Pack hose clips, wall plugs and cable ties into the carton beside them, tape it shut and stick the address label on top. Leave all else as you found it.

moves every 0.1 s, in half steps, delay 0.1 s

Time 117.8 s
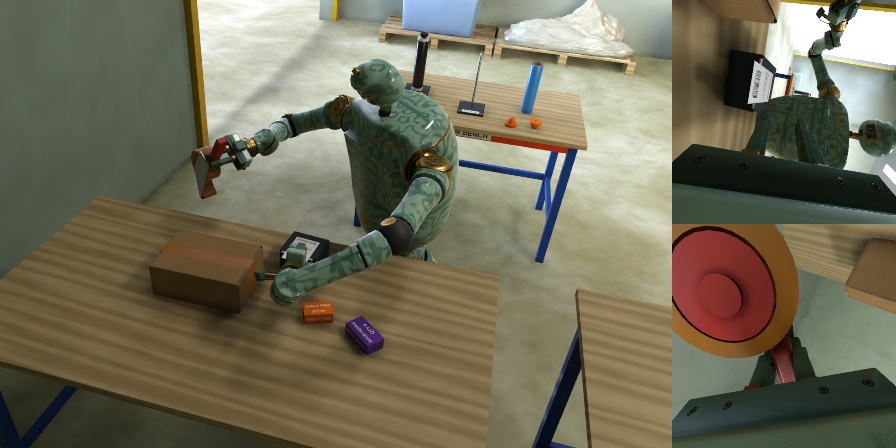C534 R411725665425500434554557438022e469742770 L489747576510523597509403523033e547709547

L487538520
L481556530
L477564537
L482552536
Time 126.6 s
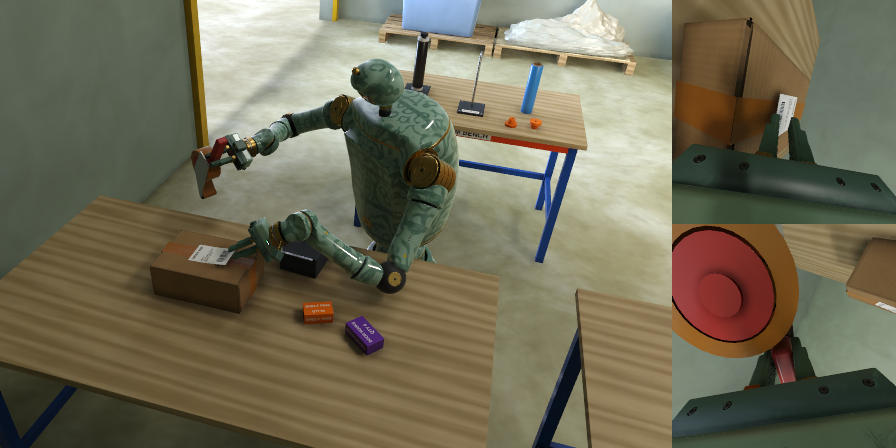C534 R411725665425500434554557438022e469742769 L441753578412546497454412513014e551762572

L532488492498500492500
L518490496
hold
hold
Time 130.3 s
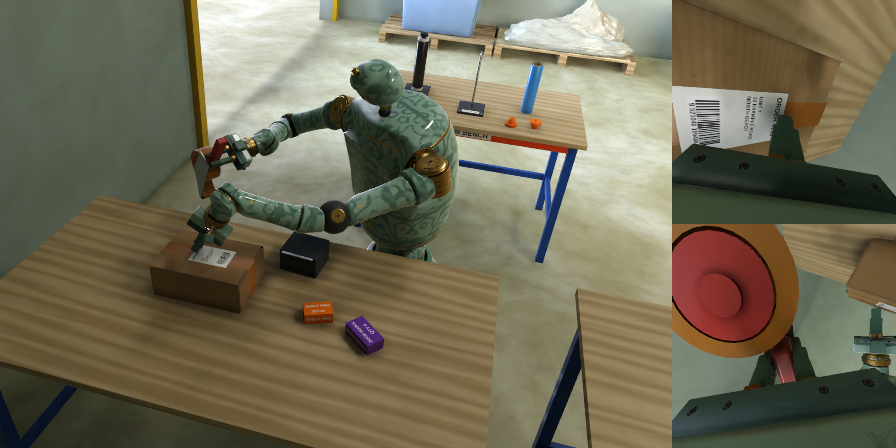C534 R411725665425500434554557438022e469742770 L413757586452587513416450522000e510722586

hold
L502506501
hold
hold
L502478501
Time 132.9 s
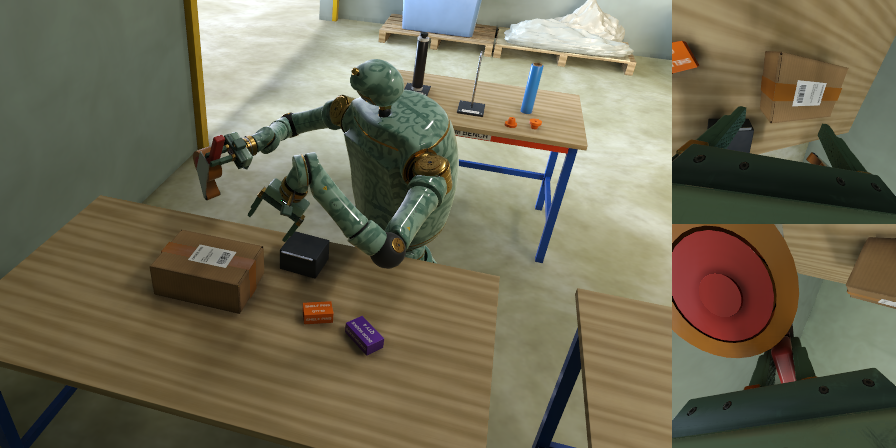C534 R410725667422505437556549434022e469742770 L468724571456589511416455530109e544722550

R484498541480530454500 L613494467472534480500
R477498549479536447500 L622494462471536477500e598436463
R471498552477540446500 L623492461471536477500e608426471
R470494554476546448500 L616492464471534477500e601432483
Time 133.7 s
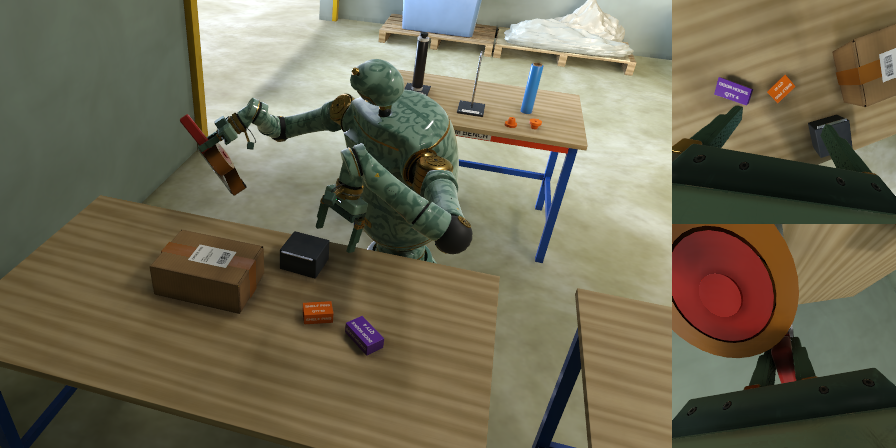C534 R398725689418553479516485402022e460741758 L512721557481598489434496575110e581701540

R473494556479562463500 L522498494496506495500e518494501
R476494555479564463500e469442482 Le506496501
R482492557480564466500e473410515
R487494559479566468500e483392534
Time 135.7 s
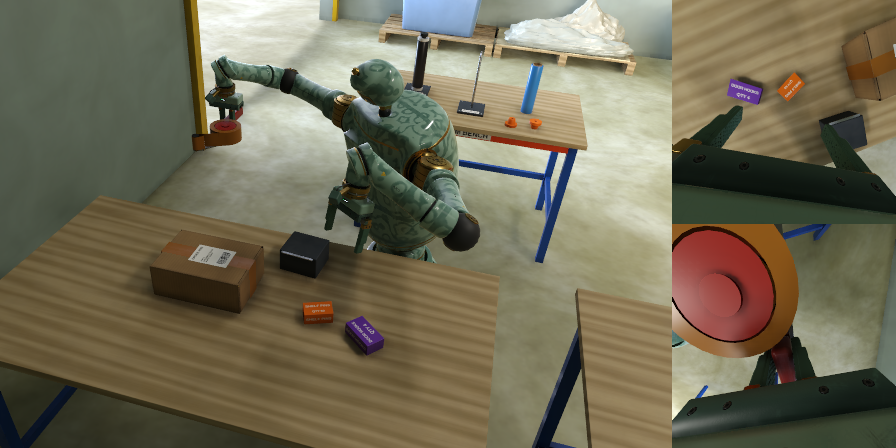C534 R415731738500600501404499527022e467702780 L515721555484598487437499577110e585699540

hold
hold
R501496498496500500500 B500500503
B500500509
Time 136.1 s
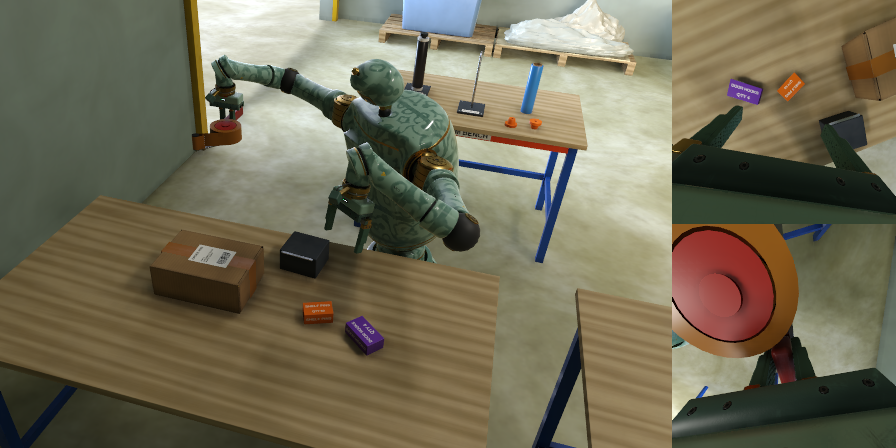C534 R415731738500600501404499527022e467702780 L515721555484598487437500577110e585699540

B500500515
B500499521
B500499528
B501499534
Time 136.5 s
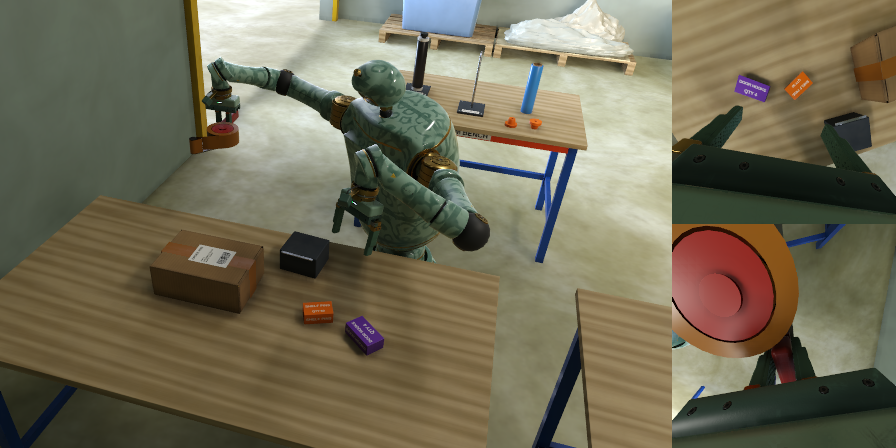C534 R413731729500600500402500522022e463702776 L522721553485598487433500574110e591699541

B501499539
B500499545
B500499550
R503494500 B501499554
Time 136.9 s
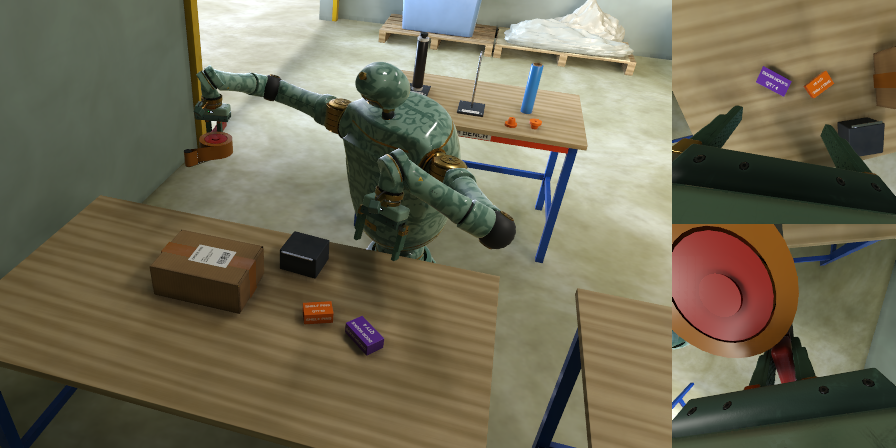C534 R408731709500600500400500509022e453702762 L539721547486598485424500565110e608699544

B501499559
B500499563
B500499568
B501499572
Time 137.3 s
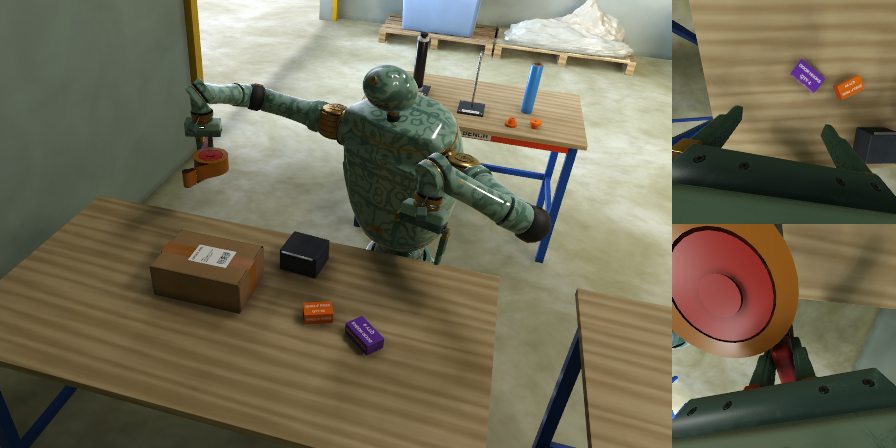C534 R406731678500600500400500491022e441702739 L564721543489598482413500550110e632699552

B501498575
B501498577
B501498579
B501499581
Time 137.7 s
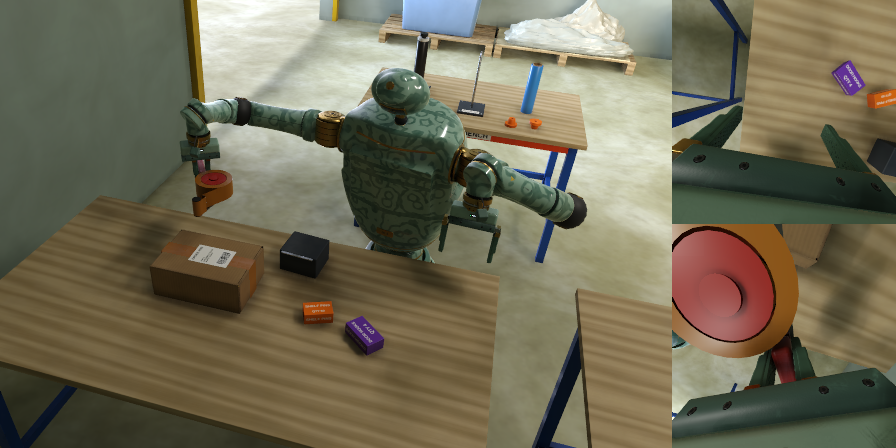C534 R411731639500600500405500468022e431702708 L597721545494598480404499528110e660699569

B500499583
B500498583
B501498584
B501498584
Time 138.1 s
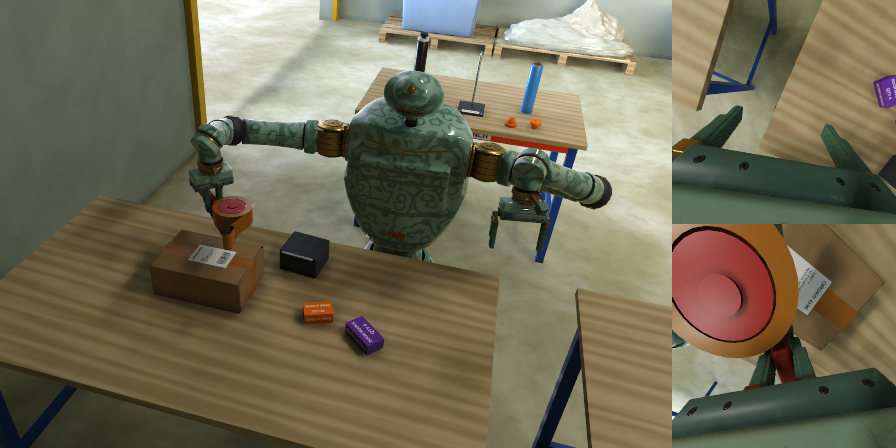C534 R428731600500600500416500445022e429702671 L631721556499598480400499503110e686699594

B501498584
B501498583
B501499581
B501499579
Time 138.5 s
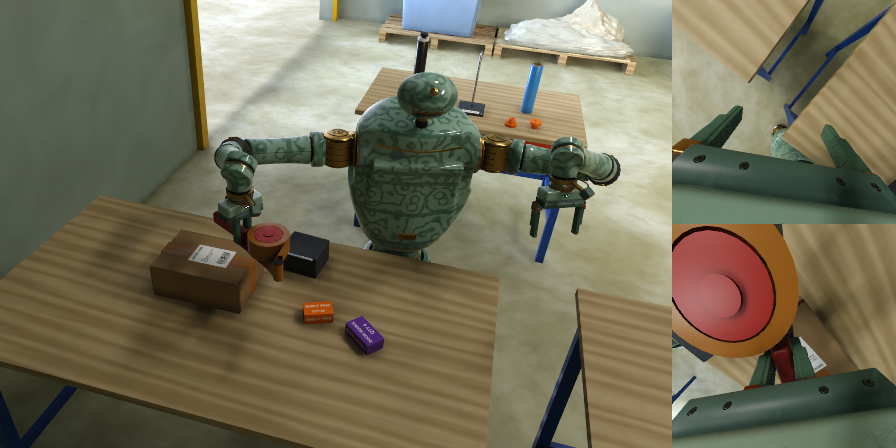C534 R453731565500600500433500426022e437702635 L661721574504598480403499477110e704699626

B501498578
B500498574
B500499571
B501499568
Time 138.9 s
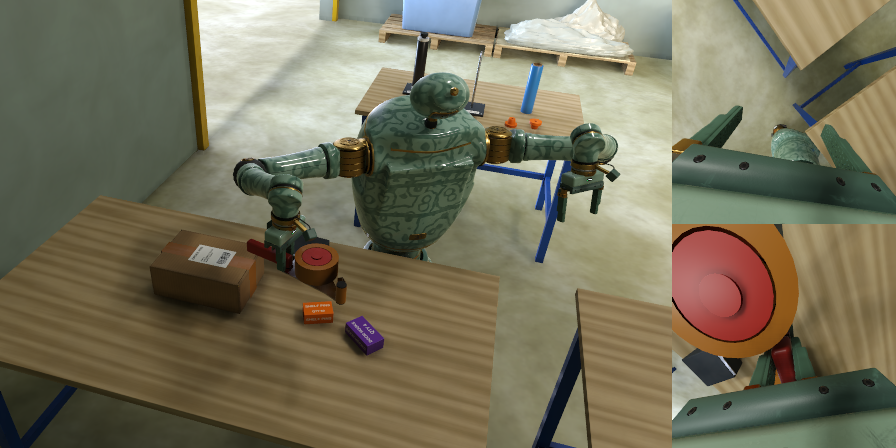C534 R484731540500600500452500412022e452702604 L683721598509598481410499456110e714699659

B501498564
B501498559
B500499554
B500499549
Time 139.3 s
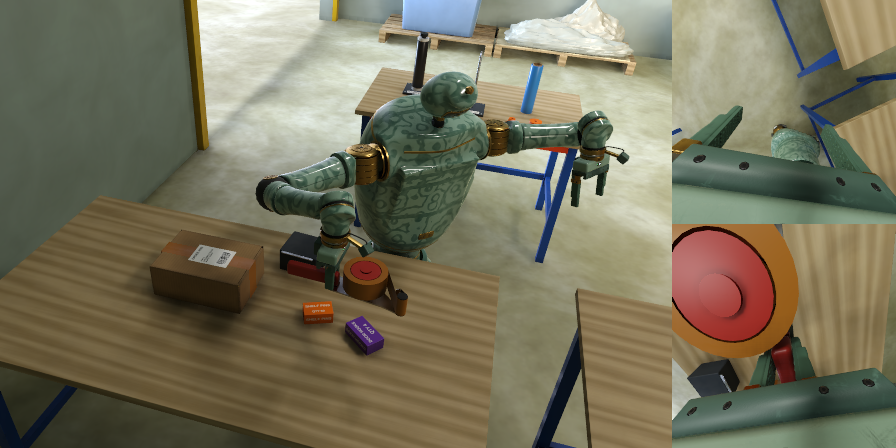C534 R512731526500600500470500405022e469702581 L697721620512598483421499439110e715699687

B500499545
B501499539
B501500533
B500500527
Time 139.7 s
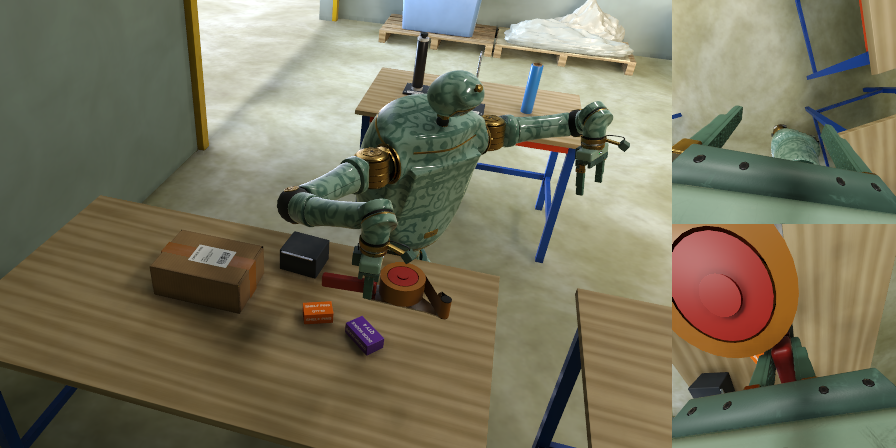C534 R533731519500600500483500402022e484702568 L705721637514598485429499429110e713699706

B500500522
B500499516
B500499509
hold
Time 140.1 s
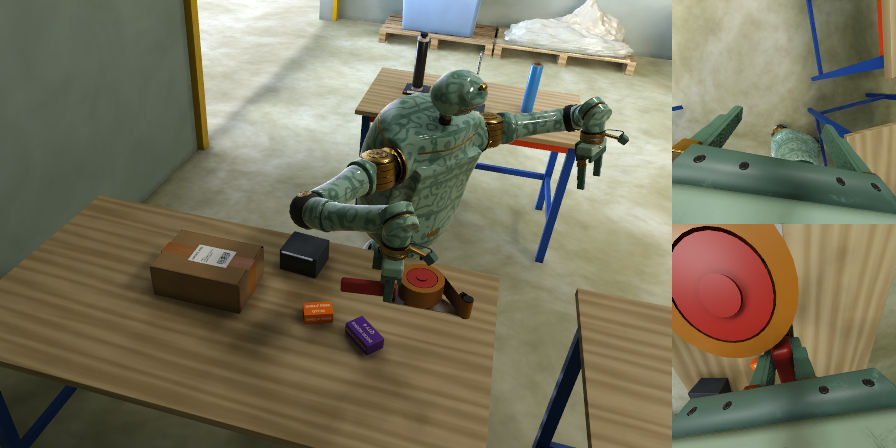C534 R543731517500600500489500401022e493702562 L707721645515598486434499425110e711699716

hold
hold
hold
R499498502 L499502502
R500510500e502516497 L500514500e500502503
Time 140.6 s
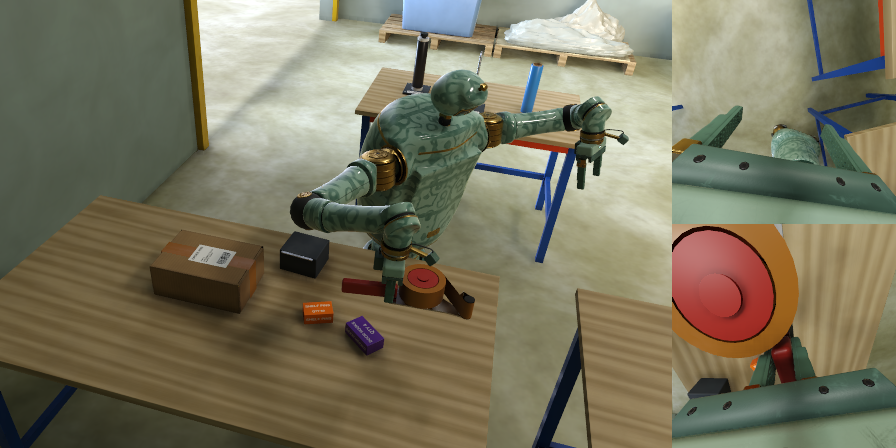C534 R543731517500600500489500401022e493702562 L707721645515598486434499425110e711699717

R503528500501500498500e503536492 L501530498502500501500e502512504
R503546500e503548492 L504546498e505526504
R501552498e499550494 L503554500e505538507
R499546502501500498500e499548494 L499548502e508540503
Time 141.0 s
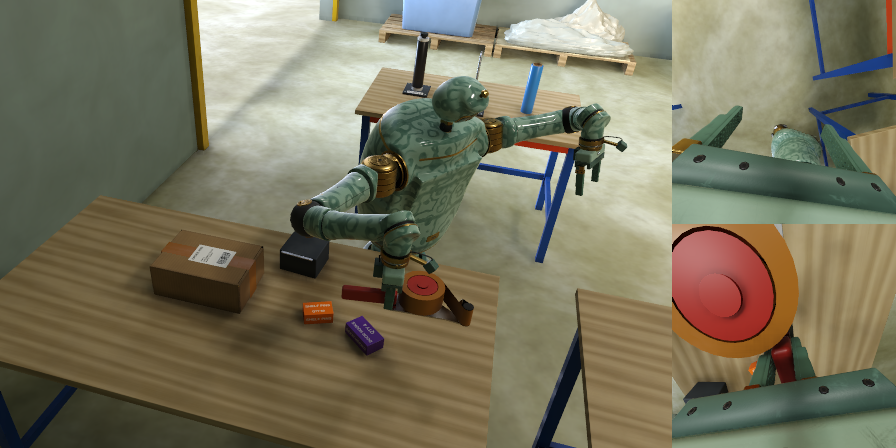C534 R544738517500600500489500401022e493709561 L707728645515598487434500425110e712702717

R500540503e499548494 L498542503e507542501
R500536503500500497500e498548496 L498540503e507542501
R498526503e498546496 L499530504e507540498
R496508505500500497500e501528498 L498510506498500499500e504524498
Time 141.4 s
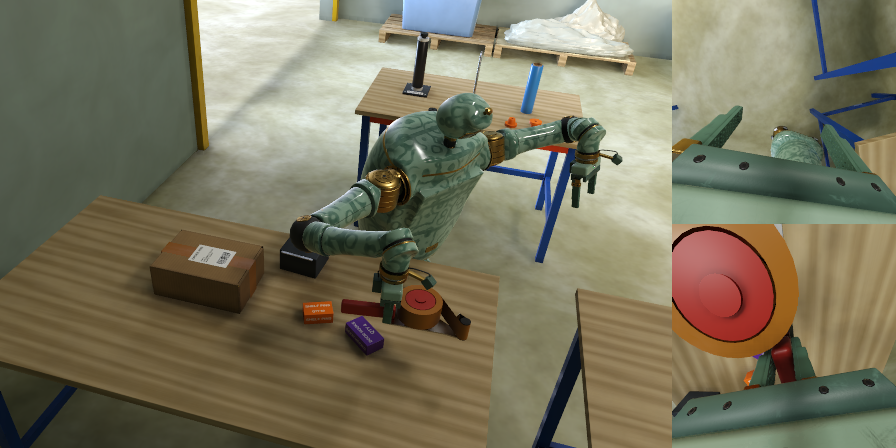C534 R544748517500600500489500401022e493720560 L707738645515598487434500425110e713711718

Re500510500
hold
hold
hold
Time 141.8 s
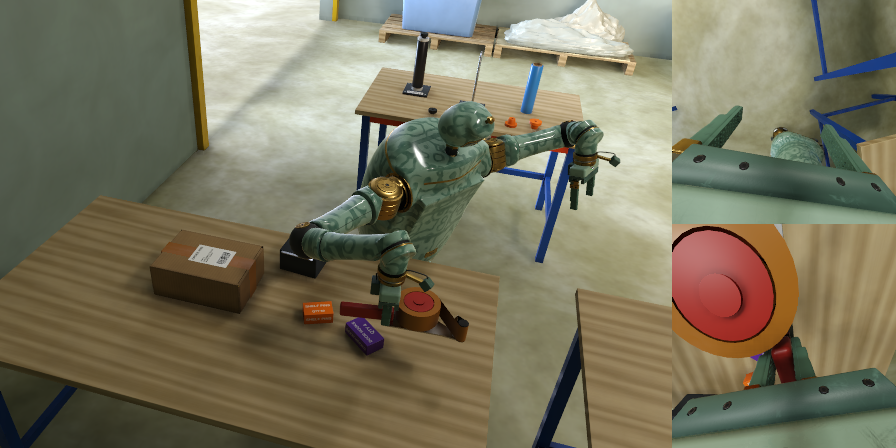C534 R543749517500600500489500401022e493724560 L707739645515598486434499425110e714714718

R485508480
R466518456
R446532429
R434540412
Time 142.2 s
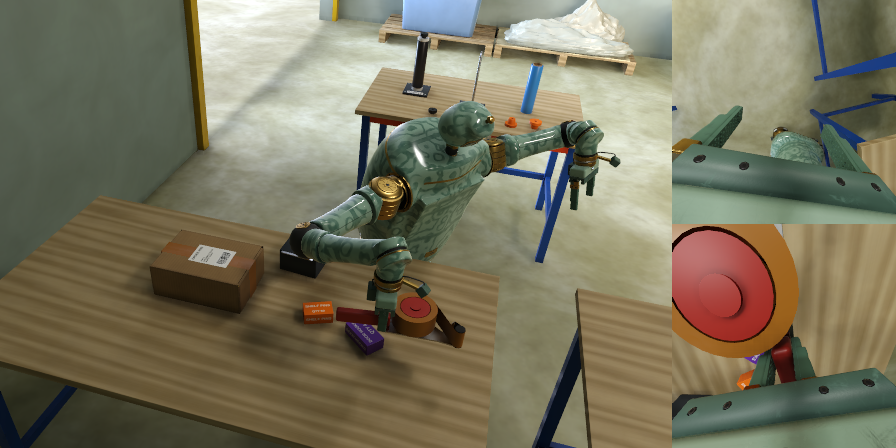C534 R540752512500600500489500401022e493724559 L707739645515598486434499425110e714714718

R427544402498498499500
R429544400
R432540405
R439534419
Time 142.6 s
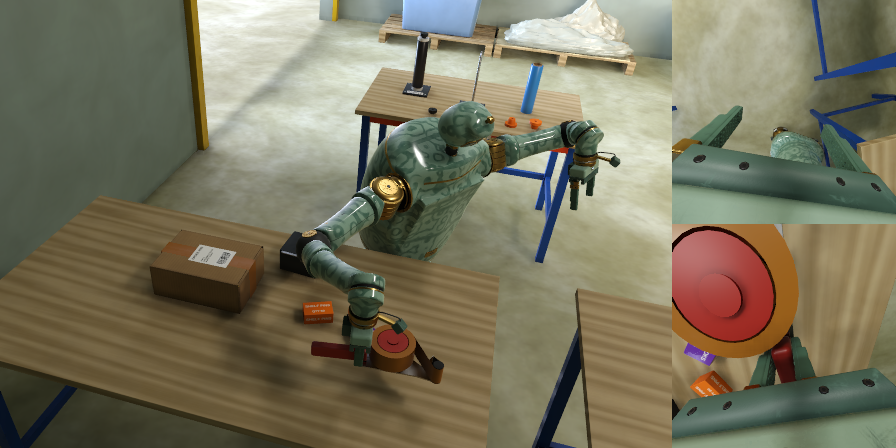C534 R525762491501600501489501401022e499728555 L707740645515598486434499425110e714714718

R455524441
R471516462
R486504482
R497498495500498500500
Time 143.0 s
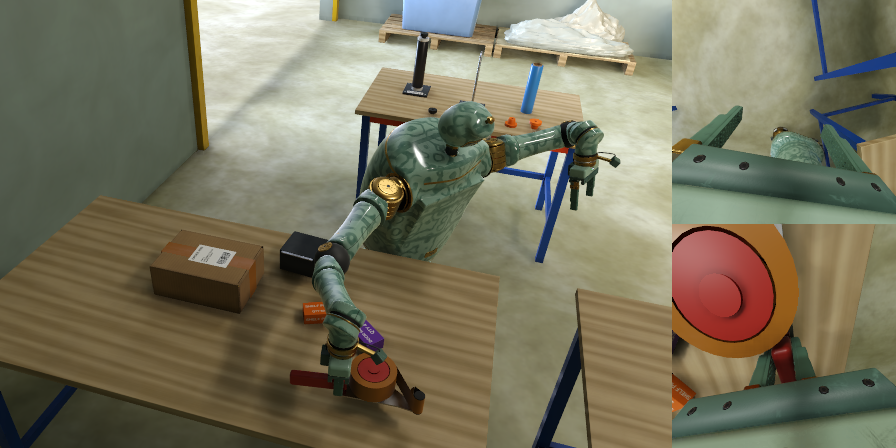C534 R514769477501600500489500401022e510730548 L707740645515598486434500425110e714714718

hold
hold
hold
hold
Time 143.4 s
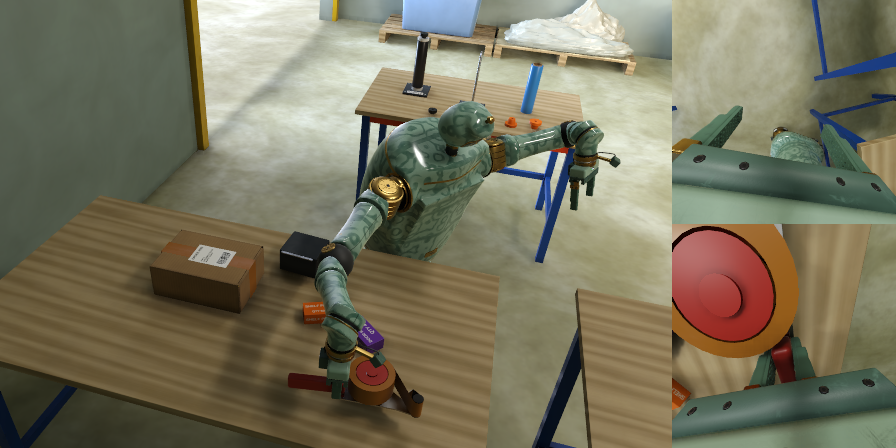C534 R514769476500600500490500400022e512730547 L707740645515598486434500425110e714714718

R498512499
R499530494
R499536492
R497530495
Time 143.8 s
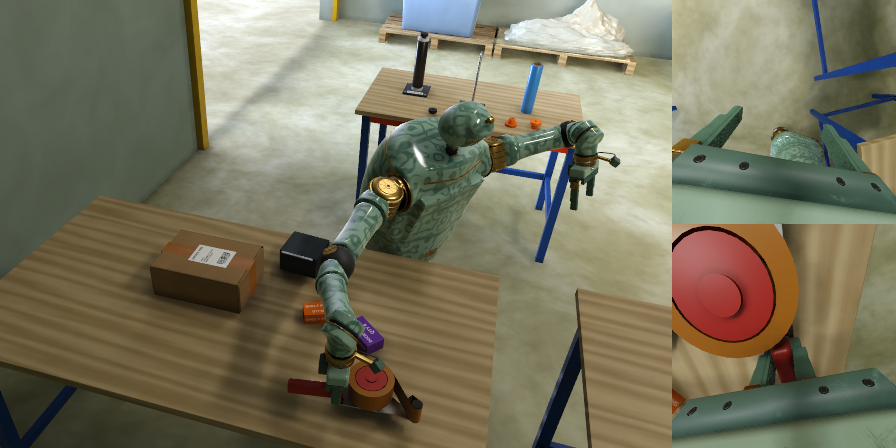C534 R514774475500600500490500400022e513731547 L707740645515598486434500425110e714714718

R498524499500500497500
R500518500
R499516502
R499516502500500500528
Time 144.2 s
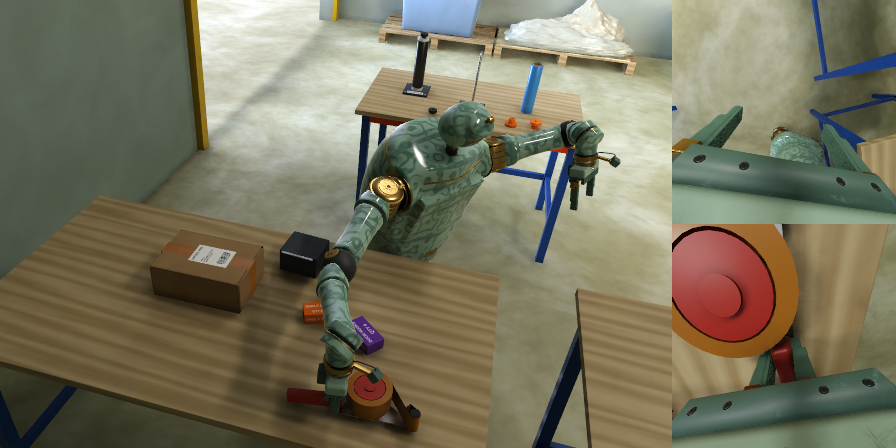C534 R514780474500600500490500400022e514733546 L707740645515598486434500425110e714714718

hold
hold
hold
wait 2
R502472501
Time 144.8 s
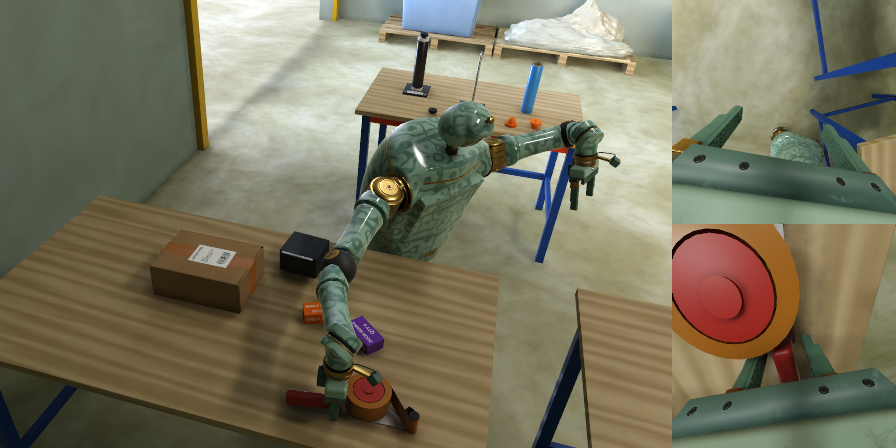C534 R513781474500600500490500400050e514734546 L707740645515598486434499425110e714714718

R502442501500500500540
R503424512500500500540
R506420528500500500540
R514422557498500499527
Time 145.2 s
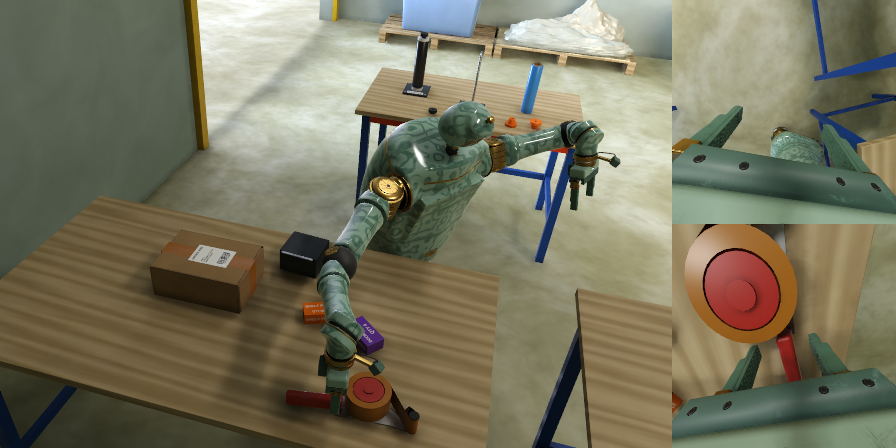C534 R514771475500600500490500400083e513731546 L707740645515598486434500425110e714714718

R523426587
R528430606
R530434610
R529440605503500500500
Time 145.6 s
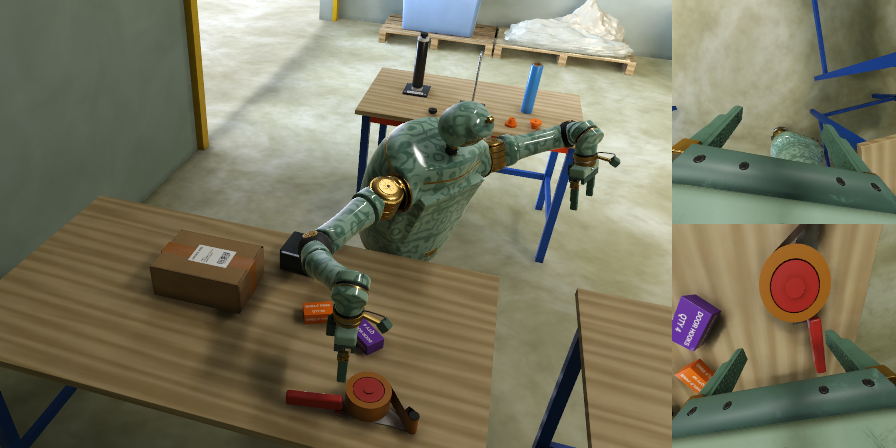C534 R519755492500600498490498401110e496726556 L707740645515598486434500425110e714714718

R525446594
R517462565
R509480537
R506490525
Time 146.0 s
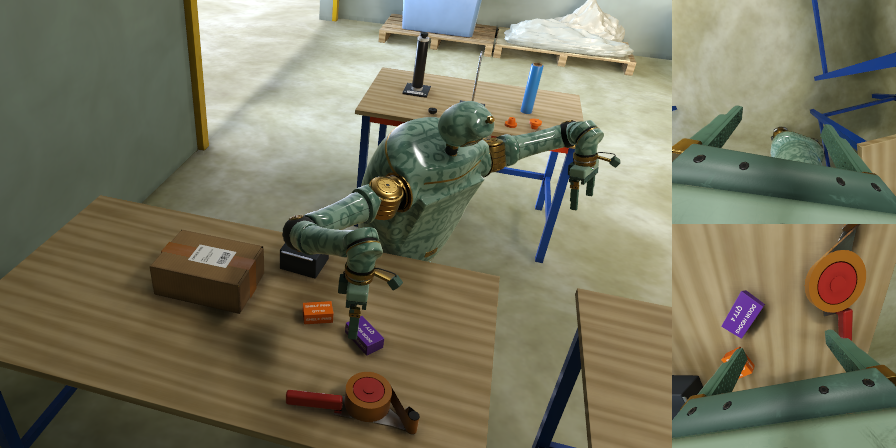C534 R524743512499600498490498400110e488721565 L707740645515598486434499425110e714714718

R505492519
hold
Re499492504
hold
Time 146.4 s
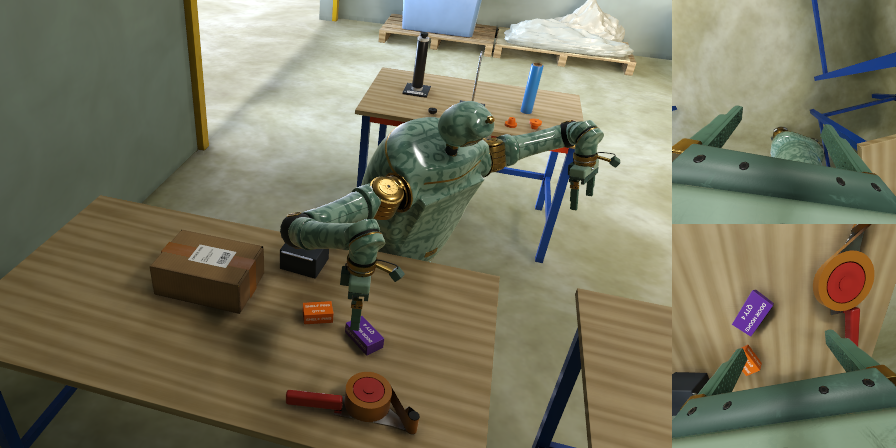C534 R525742515500600499490499400110e486720566 L707740645515598486434499425110e714714718

R499498502
hold
hold
hold
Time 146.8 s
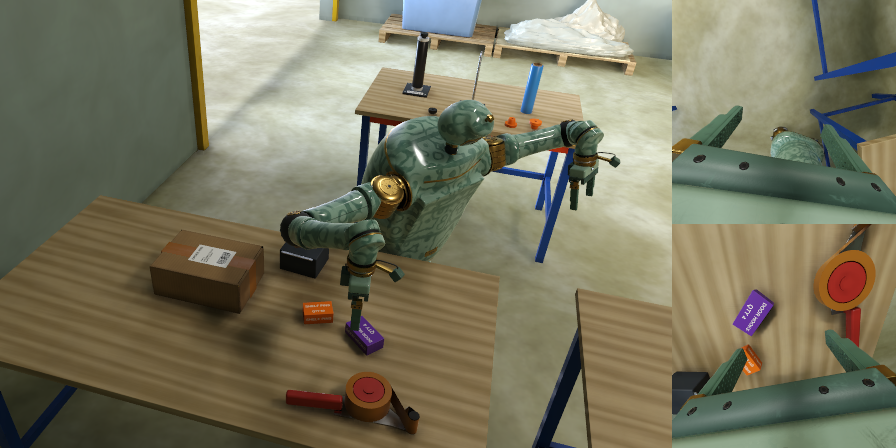C534 R525742515500600500490500400110e486720566 L707740645515598486434499425110e714714718

hold
hold
hold
hold
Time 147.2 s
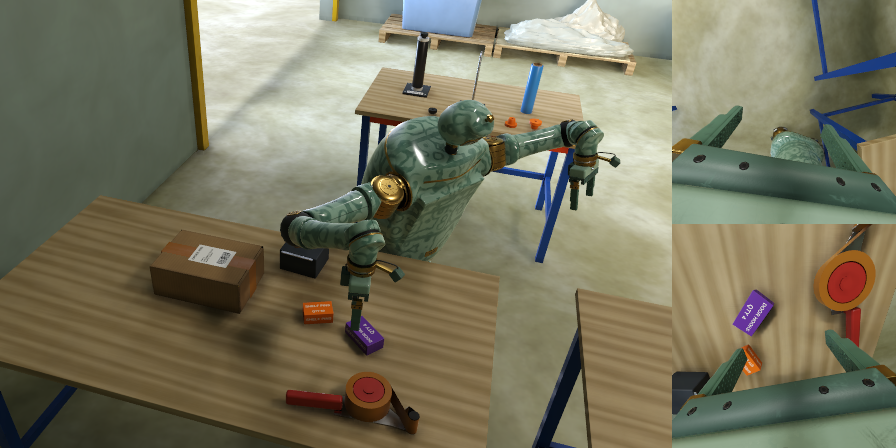C534 R525742515500600500490500400110e486720566 L707740645515598486434499425110e714714718

hold
hold
hold
hold
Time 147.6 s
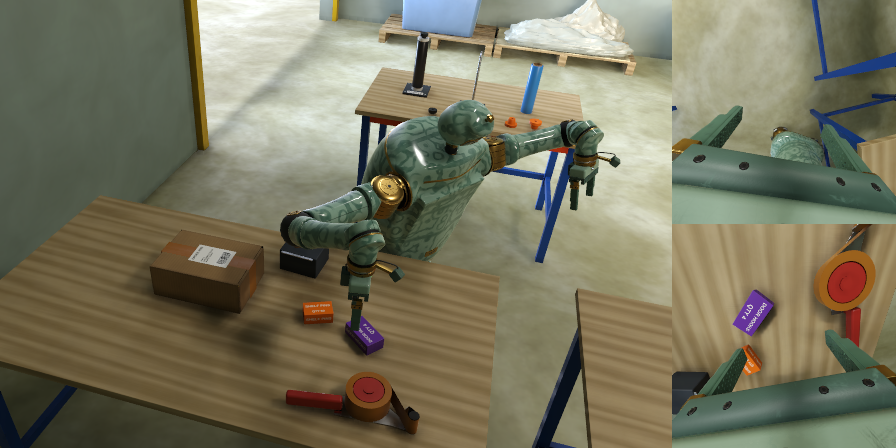C534 R525742515500600500490500400110e486720566 L707740645515598486434499425110e714714718

done
